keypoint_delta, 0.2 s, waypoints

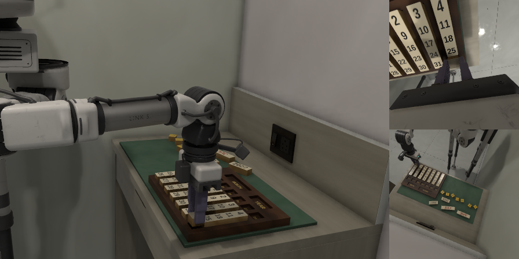R 24 382 710, 0 100 0, 37 0 -93, 24. Camera 437, 1 28 96, 100 -5 0

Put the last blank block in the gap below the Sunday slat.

R500511500503500492497500508
